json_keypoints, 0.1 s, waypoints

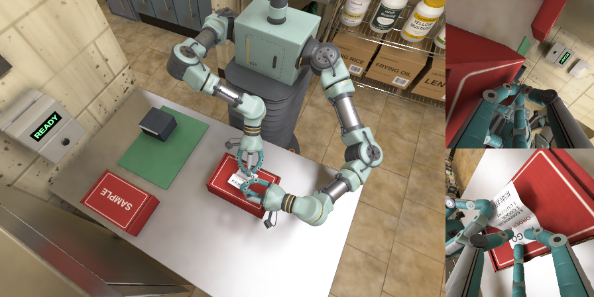R 484 167 100, 56 27 -78, -70 -35 -62, 22, tips 0 -20 146, 17 7 146, -17 7 146. L 560 193 124, 10 -95 -29, 88 -5 48, 0, tips 0 6 146, 6 -5 147, -5 -4 145. Base. Camera 828 348 985, -37 -31 -88, -55 83 -7
{"right": {"points": [417.0, 134.1, 193.8, 498.7, 174.3, 112.9, 469.3, 159.5, 86.8], "thumb": [0.0, -20.2, 146.5], "index": [17.0, 7.0, 145.6], "middle": [-16.9, 7.2, 145.7]}, "left": {"points": [547.3, 307.0, 158.8, 568.6, 192.3, 129.0, 551.1, 193.3, 119.4], "thumb": [0.0, 5.7, 146.3], "index": [6.5, -5.2, 147.3], "middle": [-5.4, -3.5, 145.4]}, "base": [0.0, 0.0, 0.000]}

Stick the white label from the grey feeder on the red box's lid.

{"right": {"points": [418.3, 133.8, 190.0, 502.3, 174.8, 110.8, 467.8, 157.5, 80.5], "thumb": [0.0, -20.0, 146.2], "index": [17.9, 16.2, 148.8], "middle": [-18.0, 15.4, 147.9]}, "left": {"points": [548.0, 307.2, 159.0, 581.8, 191.8, 136.1, 539.7, 194.1, 113.0], "thumb": [0.0, 23.5, 146.9], "index": [20.2, -11.7, 147.0], "middle": [-18.6, -10.4, 147.1]}, "base": [-0.1, 0.2, 0.000]}
